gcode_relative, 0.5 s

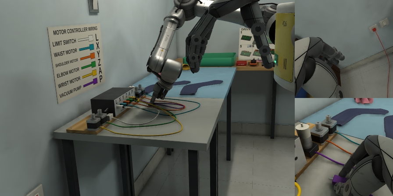R 616 -266 22, 50 -5 -87, -10 -99 0, 3, tips 16 34 134, 17 61 135, 7 47 77, -11 43 68. L 371 563 320, 0 0 -100, -100 0 0, 104, tips 9 10 133, 25 -112 135, 7 -113 135, -11 -113 131. Base. Camera 443 1111 403, 13 -96 -25, -99 -12 -6

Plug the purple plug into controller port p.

T1 G91 G1 X38.9 Y3.1 Z50.0 A0.0 B0.0 C-6.9 S0.0
T1 M100 (thumb) 0.1 -0.3 -0.8
T1 M100 (index) 0.5 -1.0 -1.3
T1 M100 (middle) 0.1 0.3 -5.1
T1 M100 (ring) 0.0 1.0 -4.0
T2 G91 G1 X-0.5 Y0.1 Z0.1
